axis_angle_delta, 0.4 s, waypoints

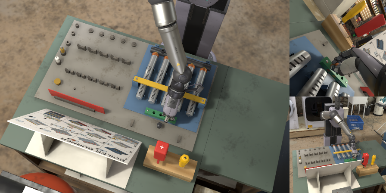R 592 34 53, 4 -6 -100, 100 0 4, 5, tips 13 29 104, 19 42 104, 4 50 105, -9 36 47. Base. Camera 1070 61 1344, -37 -11 -92, -33 94 3

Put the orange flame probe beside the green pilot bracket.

position: 0.0 0.0 -0.1; gripper: 0.4; thumb: 0.0 -0.1 0.0; index: 0.0 0.1 0.0; middle: 0.0 0.1 0.0; ring: 0.0 -0.1 0.0
